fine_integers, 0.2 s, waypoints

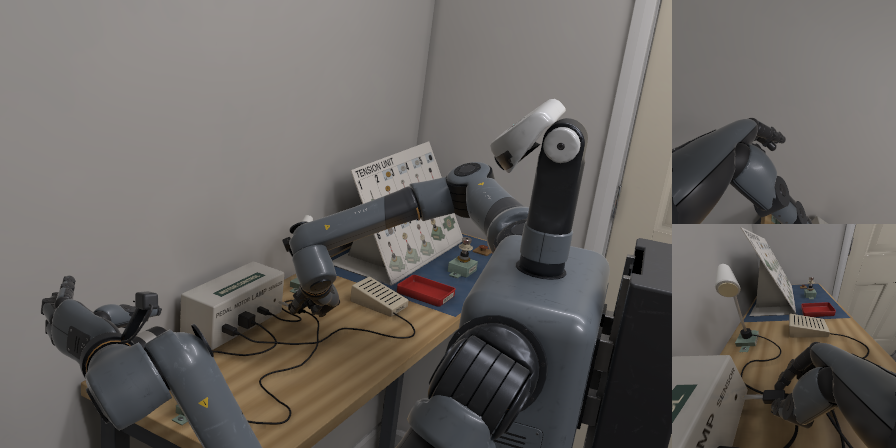R 566 -433 48, 58 -18 -80, -46 -88 -14, 2, tips 17 32 124, 25 59 125, 6 44 67, -13 42 59. L 561 271 358, 21 -97 -14, -98 -20 -7, 96, tips 17 13 122, 29 -106 124, 6 -107 125, -18 -107 121. Base. Camera -39 1118 866, 31 -88 -35, -93 -36 9
56590,-43256,4849,28492,-7759,9952,245,1704,3250,12400,2455,5895,12528,560,4394,6702,-1341,4182,5895,56141,27054,35789,14451,-12572,13324,9600,1684,1262,12196,2905,-10595,12350,560,-10687,12460,-1799,-10704,12098,0,0,0

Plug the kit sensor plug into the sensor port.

57662,-43534,4825,28494,-7601,9926,0,1855,3818,12274,2353,5350,12363,560,4394,6713,-1356,4197,5881,56177,27056,35767,14452,-12571,13322,9600,1683,1261,12196,2905,-10594,12350,560,-10686,12460,-1800,-10705,12098,2,0,-3
